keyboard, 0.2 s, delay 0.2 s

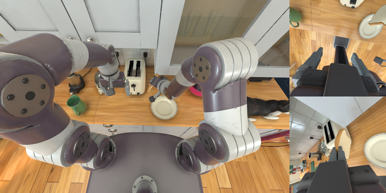R 52 555 446, -32 61 73, 80 59 -14, 8. L -132 477 314, 0 100 0, 100 0 -3, 94. Camera 1778, 0 85 52, 100 0 0

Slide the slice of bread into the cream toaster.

R> a21 r4 w28 i1 q1 l8
